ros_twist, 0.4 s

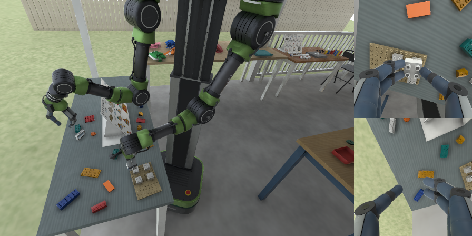R 377 -515 301, 0 0 -100, -26 97 0, 37, tips 0 -28 145, 12 27 146, -12 27 146. L 389 -200 122, 0 -1 -100, -70 -71 0, 25, tips 0 20 144, 12 -22 147, -12 -22 147. Base. Camera 844 95 879, -75 -13 -65, -23 97 8

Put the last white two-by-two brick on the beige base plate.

right_twist: {linear: {x: 0.000, y: 0.001, z: 0.000}, angular: {x: 0.00, y: 0.00, z: 0.00}}
right_gripper: {position: 0.037}
right_thumb: {thumb_x: 0.000, thumb_y: 0.000, thumb_z: 0.000}
right_index: {index_x: 0.000, index_y: 0.000, index_z: 0.000}
right_middle: {middle_x: 0.000, middle_y: 0.000, middle_z: 0.000}
left_twist: {linear: {x: 0.045, y: 0.161, z: -0.103}, angular: {x: 0.00, y: 0.00, z: -0.22}}
left_gripper: {position: 0.010}
left_thumb: {thumb_x: 0.000, thumb_y: 0.000, thumb_z: 0.000}
left_index: {index_x: 0.000, index_y: 0.000, index_z: 0.000}
left_middle: {middle_x: 0.000, middle_y: 0.000, middle_z: 0.000}
cmd_vel: {linear: {x: 0.000, y: 0.000}, angular: {z: 0.000}}
